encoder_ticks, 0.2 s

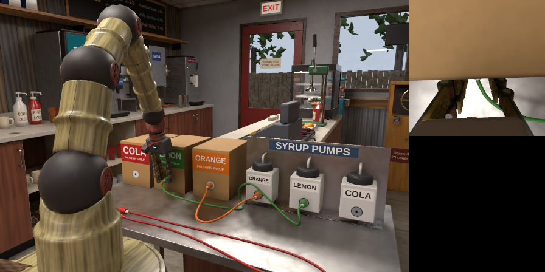R joints -13 25 21 89 -8 33 30, 686 132 870, 22 -3 -97, -17 -99 -1, 33. Torso joints 147. Base. Camera -417 -403 1264, 94 31 -18, 31 -95 -1
1898,2330,2289,3063,1953,2419,2386,33,147,0,0,2048

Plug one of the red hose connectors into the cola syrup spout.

1897,2323,2288,3067,1953,2423,2387,33,147,0,0,2048
